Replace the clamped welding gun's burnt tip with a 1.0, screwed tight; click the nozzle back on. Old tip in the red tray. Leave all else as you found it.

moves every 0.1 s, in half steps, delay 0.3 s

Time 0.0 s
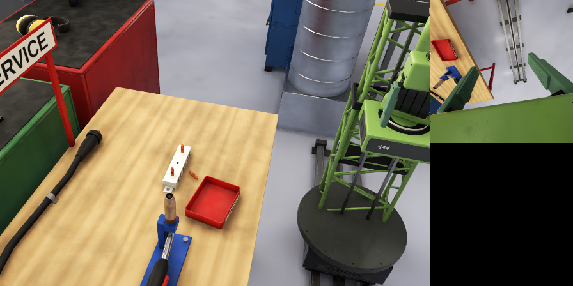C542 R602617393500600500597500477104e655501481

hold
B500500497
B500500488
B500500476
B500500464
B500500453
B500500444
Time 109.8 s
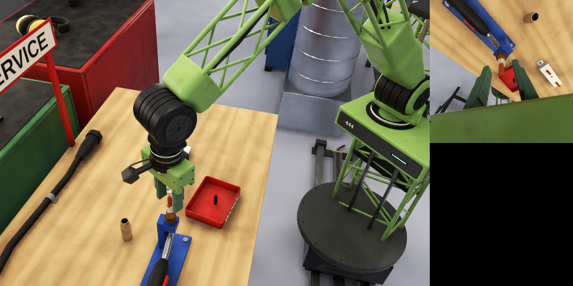C542 R482668384500600500427500569049e563548442

R436494514500494500500
R420520517500492500500
R416540518500492500500
R426550516500492500500
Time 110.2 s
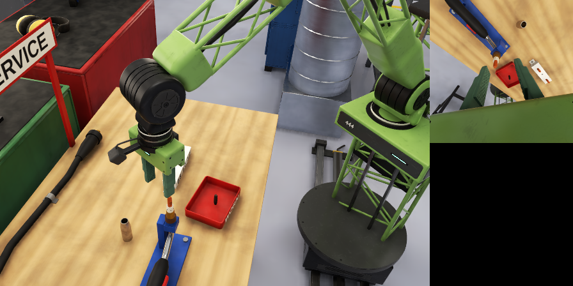C542 R476658385500600500426500567050e563546445

R441556513500494500500
R457562510500496500500
R471570506500496502500
R485576505
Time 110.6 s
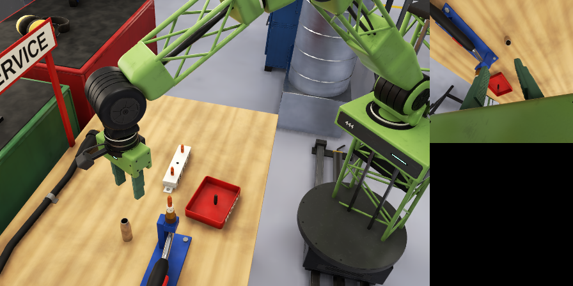C542 R460665389500600500422500563050e551557445

R496572501
R500560500
R502544500
R500530500
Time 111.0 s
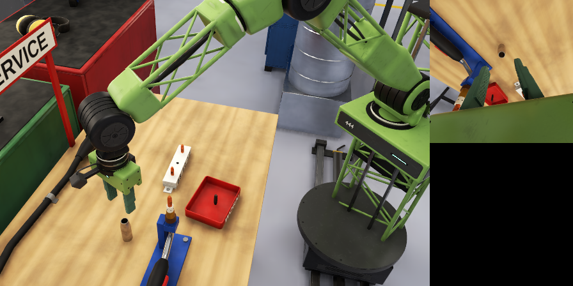C542 R454682390500600500421500561050e543566443

R500516500
hold
hold
hold
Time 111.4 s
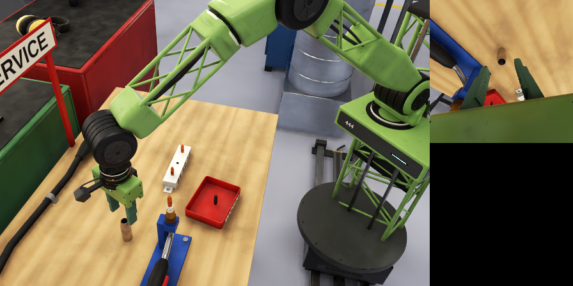C542 R454691390500600500421500561050e540570442

R500508500500500500490
R500516500
R498532500
R500544500
R500556500
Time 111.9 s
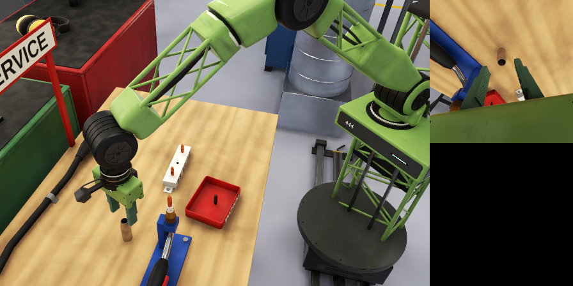C542 R454691390500600500421500561049e540571442

R500556500
R500546500
R500536500
R500524500
